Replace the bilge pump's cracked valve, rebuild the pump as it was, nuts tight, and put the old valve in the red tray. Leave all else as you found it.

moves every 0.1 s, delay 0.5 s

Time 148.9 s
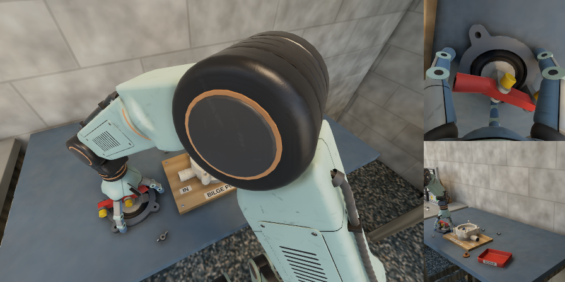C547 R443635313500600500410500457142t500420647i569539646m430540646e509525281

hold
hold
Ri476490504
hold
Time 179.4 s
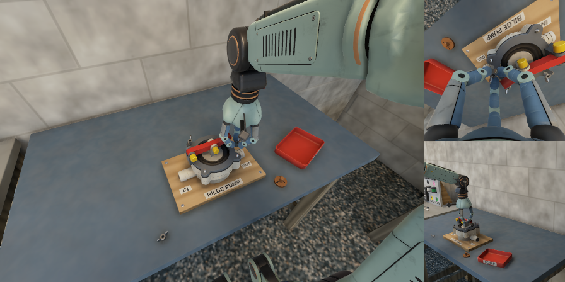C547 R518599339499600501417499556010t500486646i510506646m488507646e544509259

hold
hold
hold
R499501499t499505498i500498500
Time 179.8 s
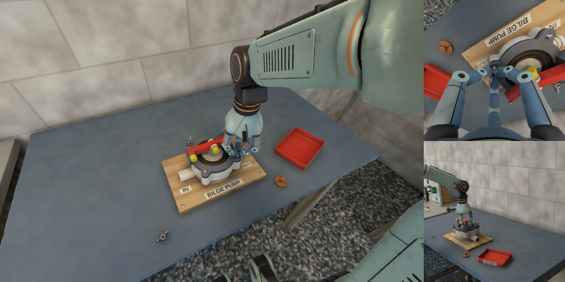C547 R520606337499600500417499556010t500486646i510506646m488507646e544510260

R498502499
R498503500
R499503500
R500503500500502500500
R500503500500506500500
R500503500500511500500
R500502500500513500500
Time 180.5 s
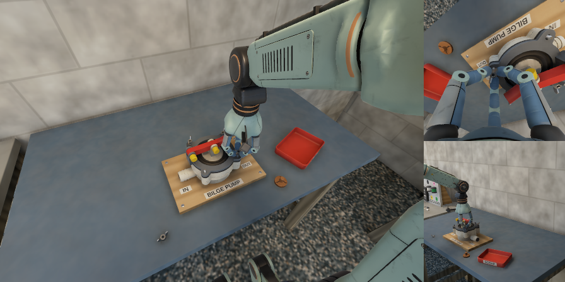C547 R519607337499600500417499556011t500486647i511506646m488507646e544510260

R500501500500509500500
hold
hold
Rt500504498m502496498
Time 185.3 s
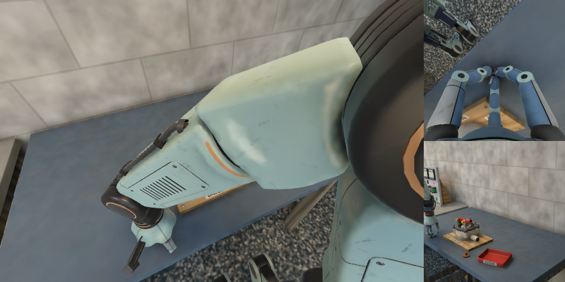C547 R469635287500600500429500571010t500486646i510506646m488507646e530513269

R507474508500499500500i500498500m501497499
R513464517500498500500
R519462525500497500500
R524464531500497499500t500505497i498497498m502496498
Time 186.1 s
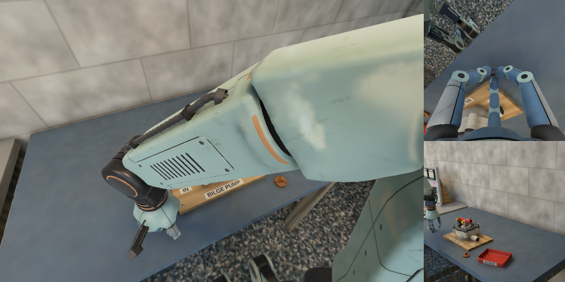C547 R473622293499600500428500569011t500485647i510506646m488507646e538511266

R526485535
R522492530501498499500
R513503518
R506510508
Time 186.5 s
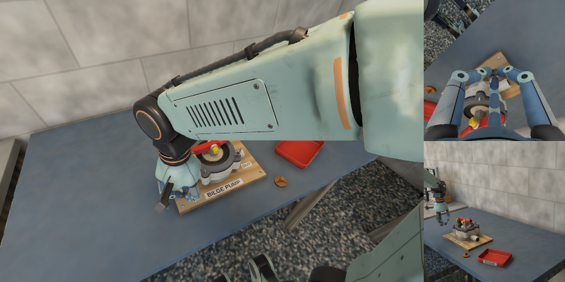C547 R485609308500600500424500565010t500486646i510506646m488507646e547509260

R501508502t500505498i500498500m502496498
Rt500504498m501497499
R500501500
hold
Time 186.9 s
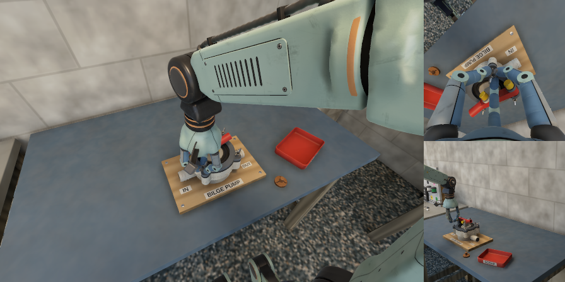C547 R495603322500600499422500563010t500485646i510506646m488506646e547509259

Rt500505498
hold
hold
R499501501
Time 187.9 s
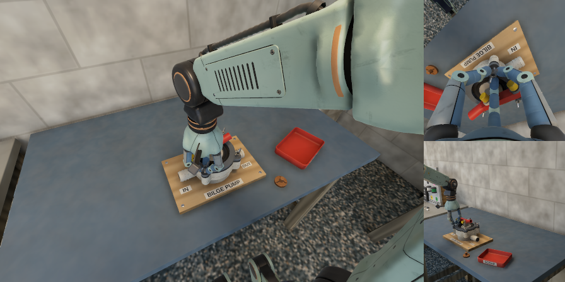C547 R496606323500600500422500563011t500485646i510506646m488507646e545509260

R500502501500513500500
R500501500500509500500
Rt500504499
Rt500505498i499499500m501496499
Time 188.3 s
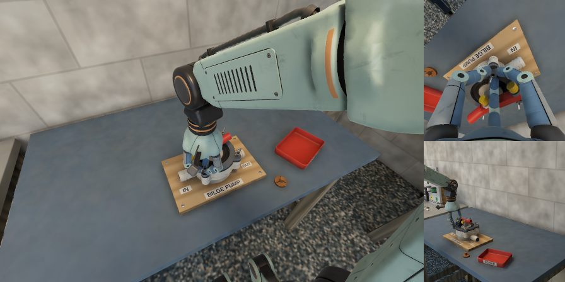C547 R495608323500600500424500565011t500485646i510506646m488507646e545510261

hold
Ri498499499m502495498
Rt500506497
Rt500504498m502496498
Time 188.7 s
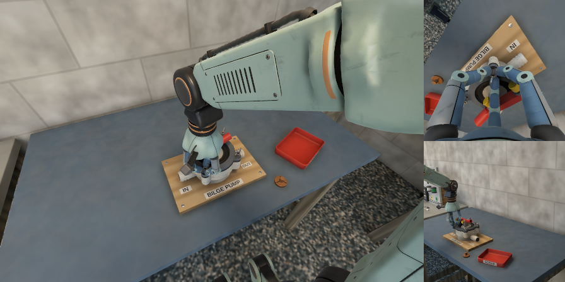C547 R495609324500600500434500575011t500485646i511505646m489507646e545510261

Rt500501500i500499500m501499500
Rt500499500i501501500m499501500
Rt500497500i503502500m497502500
R500499500t500495500i505503500m495502500
R500493500500499500500t500483500i516509500m483508500
R500486500500497501500t500481500i518511501m481509501
R498485500501491503500t500486500m486507501
R496488499502486506500i507505500
R493490498502483507500t500499500m498501500
R492492497501482506500
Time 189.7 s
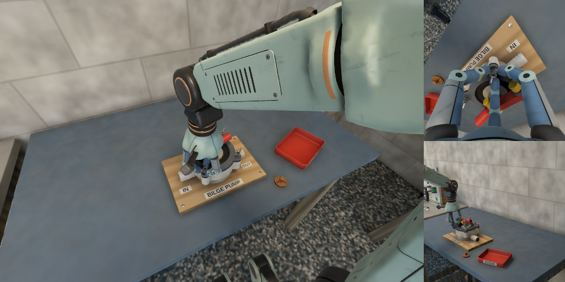C547 R495608323500600500434500575019t500481647i514508646m485510646e545510261

R491493498501482506500
R491493498502483507500
R491494498502483507500
R490494497502483507500
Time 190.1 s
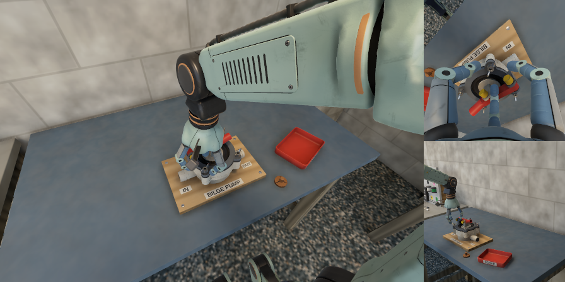C547 R494602323493600501423494564055t500464647i530517647m469518647e547509258

R490495498501483507500
R490495498501483506500
R489495497502483506500
R489496497502482507500
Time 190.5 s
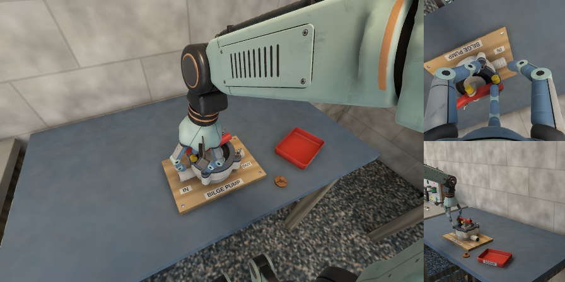C547 R490599322483599500410485541055t500464647i531518647m469518647e549509255

R489496498502482507500
R489496498502483507500
R489497498501483507500
R489498498501483506500
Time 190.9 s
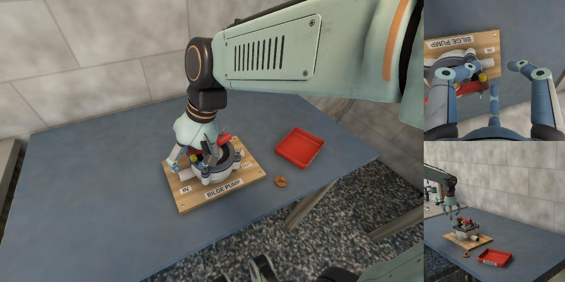C547 R486597321475597497405476519055t500464647i531518647m469518647e549509255

R489500498502483506500
R491501498502485506500
R495501499501491504500
hold
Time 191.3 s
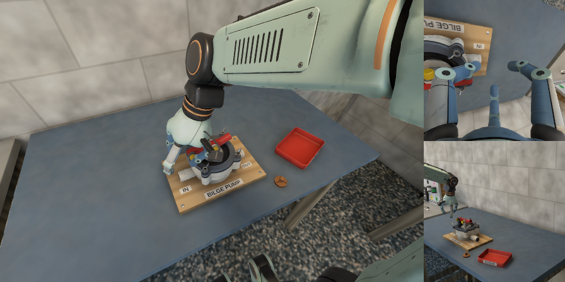C547 R480595320466594492407465489055t500464647i531518647m469518647e548509256

hold
Ri501500500
Rt500493502i506504502m494503502
Rt500478504i519511504m481511504
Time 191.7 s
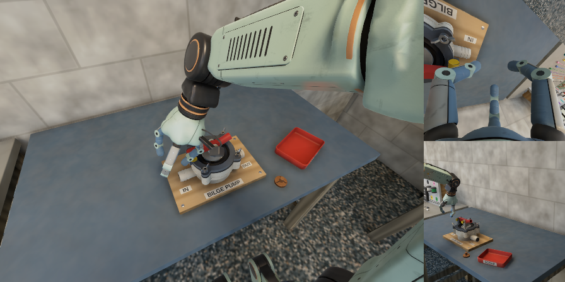C547 R475595319461591485415458468055t500464647i531518647m469518647e546509259

Rt500467502i531518502m469518502
Rt500464498i532519498m468519498
Rt500476496i522513496m478513496
Rt500486497
hold
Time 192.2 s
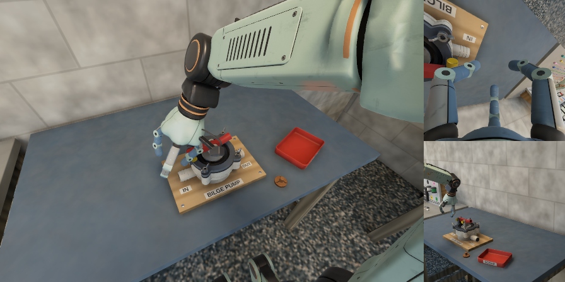C547 R475595319460590485416457467064t500460648i535520648m465520648e545509259

Rt500498499
R501499499t500501500
R506495495
R512493491
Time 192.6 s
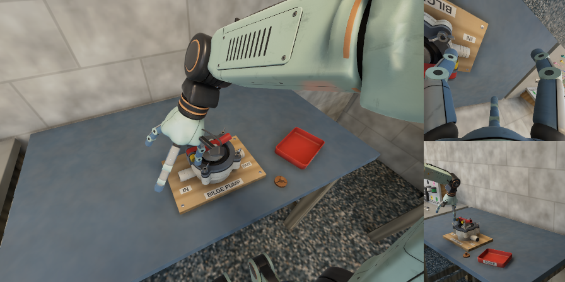C547 R475595319460590485416457467142t500420647i569540648m431540648e545509259

R516498488
R516506487
R509515491
R499519496
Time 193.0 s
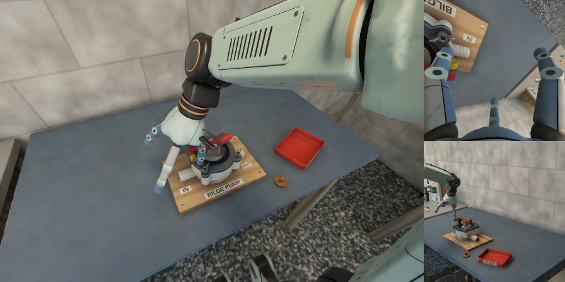C547 R475595319460590485416457467142t500417647i571541647m429541647e546509259

R485513499
R475505501
R483501515
R499500529500500500500
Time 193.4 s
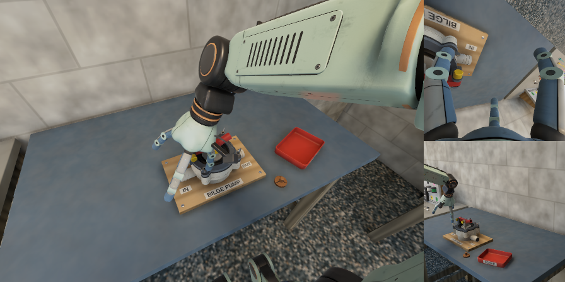C547 R482595314460590485416457467142t500418647i571541647m429541647e549509253

R517500524
R528500507t500498499
R520500484
R504501469t500496498
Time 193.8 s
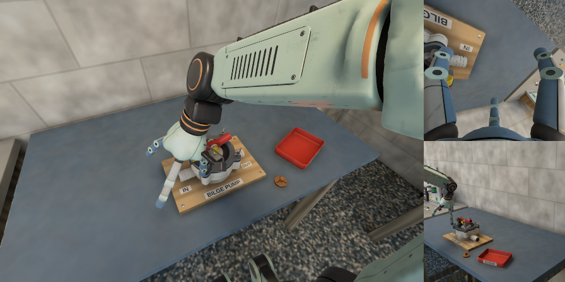C547 R475600314461591485416458467142t500416646i571541647m429541647e547509257

R485500475
R473500491
R479500515
R494501530t500504502
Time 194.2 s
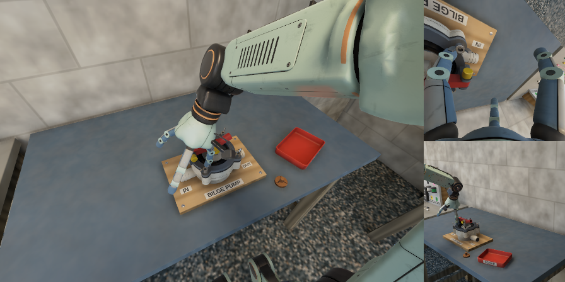C547 R483600320460590484416457467142t500421648i571541647m429541647e545509259

R513500526t500503502
R527500512
R523500489t500497499
R509501471t500495498
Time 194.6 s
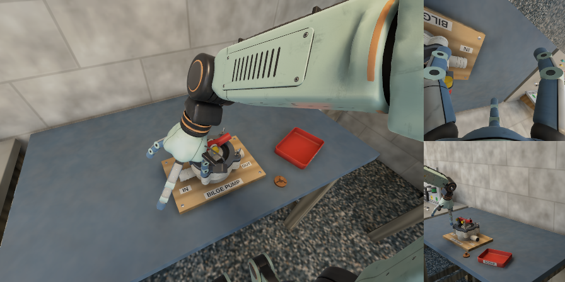C547 R477600312461591485415458467142t500414645i571541647m429541647e548509256

R488501473t500496498
R474500486
R477500509t500503501
R491500527t500505502
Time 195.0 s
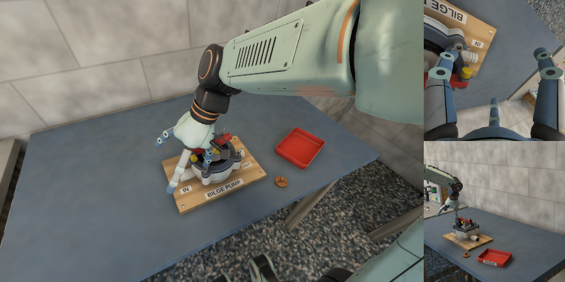C547 R482600320460590484416457467142t500422648i571541647m429541647e545509260

R510500528t500505502
R525501518
R524501494t500497499
R513500474t500495498
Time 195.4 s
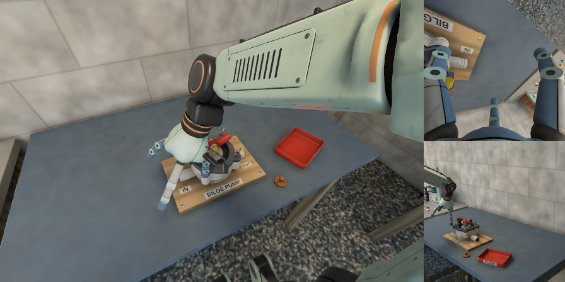C547 R476600313461591485415458467142t500413645i571541647m429541647e548509256

R493500471t500496498
R477500481
R476500505t500502501
R485500525t500504502
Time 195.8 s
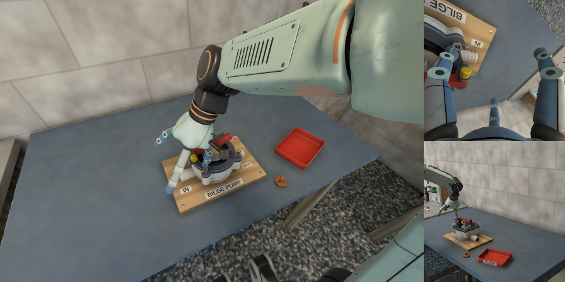C547 R481600321460590484416457467142t500423648i571541647m429541647e545510260

R505501528t500504502
R521501520
R526500499
R520500479t500496498
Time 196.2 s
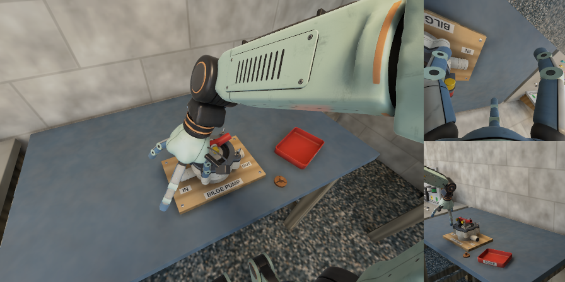C547 R477600312461591485415458467142t500414645i571541647m429541647e548509255

R505500474t500496498
R491500479t500498499
R483500490
R482500498
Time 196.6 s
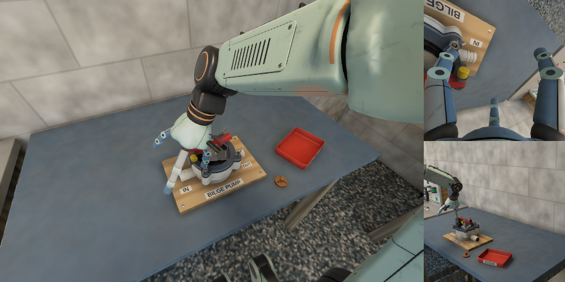C547 R480600321460590484416457467142t500422648i571541647m429541647e544510261

R484500505t500504502
R488500509
R493500512t500506503
R498500514
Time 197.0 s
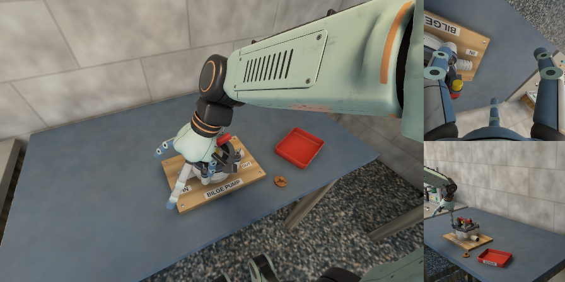C547 R481600312461591485416458467142t500414645i571541647m429541647e548509254

R503500514t500504502
R506500512t500501500
Rt500498499
R502501505t500494498
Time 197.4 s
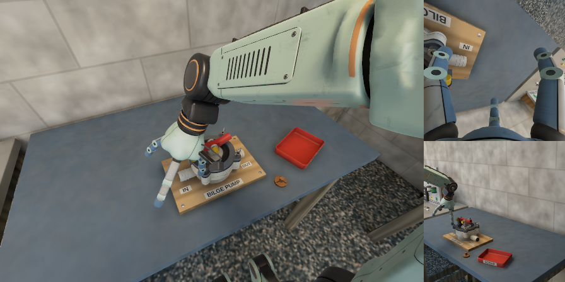C547 R475600314461591485415458468142t500416646i571541647m429541647e547509258

Rt500491497
Rt500489496
Rt500488495
Rt500487495
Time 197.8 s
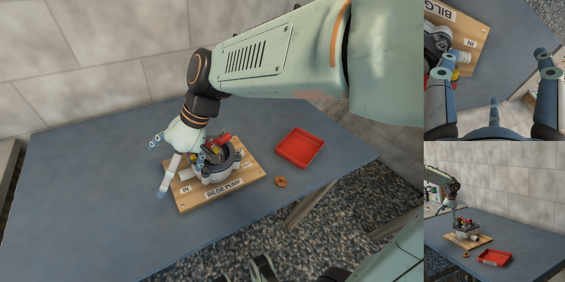C547 R476600319461591484415458469142t500426650i571541647m429541647e545510261

Rt500486494
Rt500485494
Rt500484493
Rt500484493
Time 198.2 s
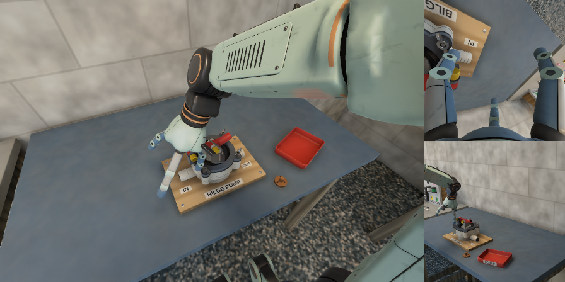C547 R476600319461591484415458469142t500426650i571541647m429541647e544510261

Rt500484493
Rt500484493
R503501502
R501501498
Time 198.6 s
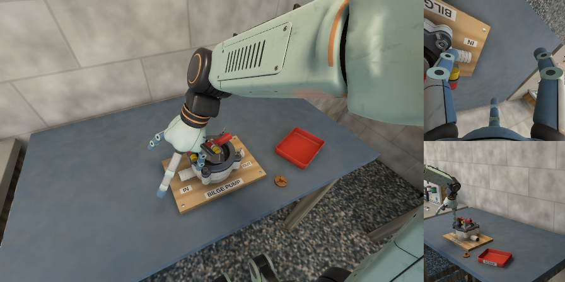C547 R476600319460590484415457469142t500424648i571541647m429541647e545510261

R498501493t500485493
R499499490
R501496491
R503490493t500495498
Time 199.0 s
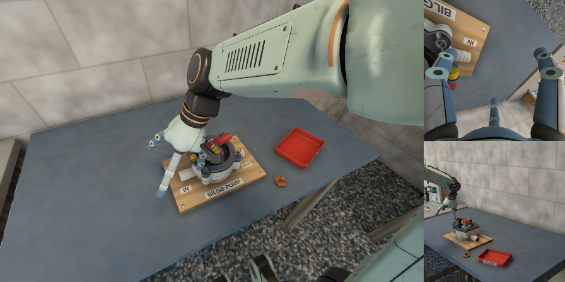C547 R476600319460590484415457468142t500422648i571541647m429541647e545510261

R503486495t500498499
R510486500t500502502
R519488507t500508504
R531490513t500508504
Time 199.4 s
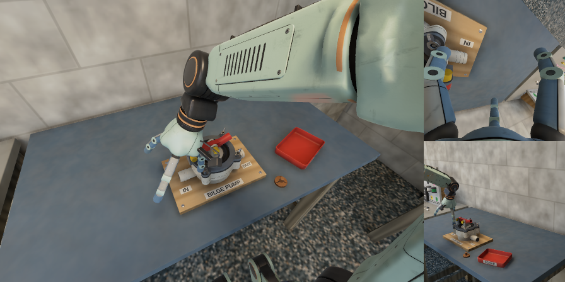C547 R474600316460590485416457467142t500412644i571541647m429541647e545509260

R540494517
R545498520
R545502520
R539505517
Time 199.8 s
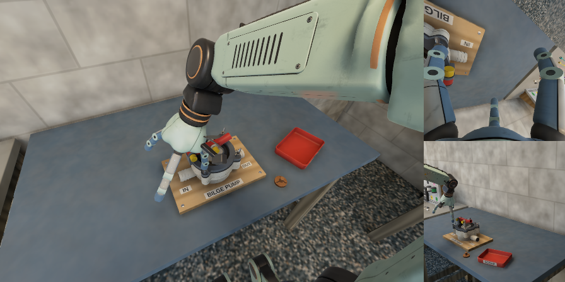C547 R478594315460591485416458467142t500411643i571541647m429541647e548509256

R530509513
R517514507
R504518502
R489514499
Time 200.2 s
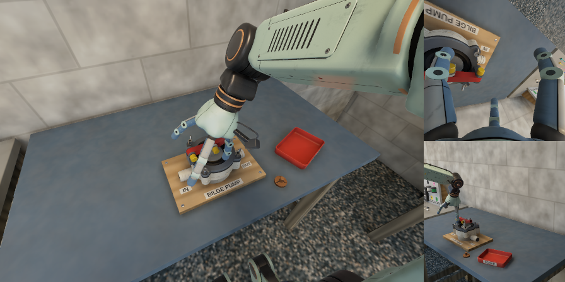C547 R493592321460590484416457467142t500417646i571541647m429541647e547509253

R475506499
R481501512
R496500528
R514500525t500502501
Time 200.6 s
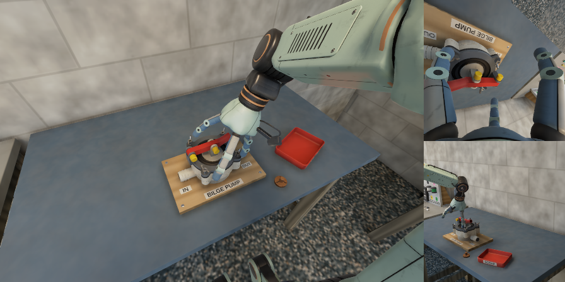C547 R506597327460590484416457467142t500417647i571541647m429541647e544509256

R527501511
R523500488t500496499
R508500470t500495498
R488500473t500496498
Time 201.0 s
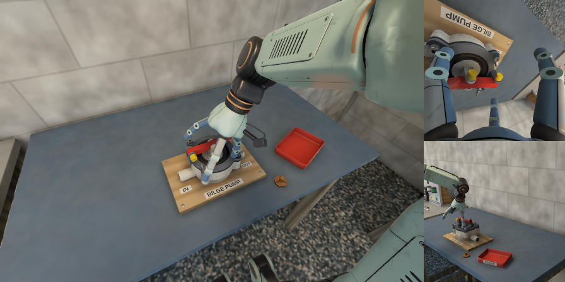C547 R499600330461591484415458468142t500418647i571541647m429541647e544510261

R474500487
R477501510
R491501528t500505502
R509500527t500504501
